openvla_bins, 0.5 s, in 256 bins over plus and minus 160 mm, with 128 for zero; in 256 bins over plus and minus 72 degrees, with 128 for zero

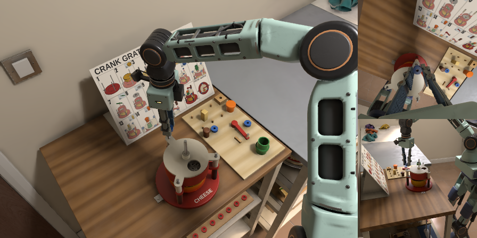R -31 19 884, 5 64 77, 24 -76 61, 26. Base. Camera 889, -5 -64 -77

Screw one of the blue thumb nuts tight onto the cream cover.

127 132 131 128 128 128 38 128 128 128
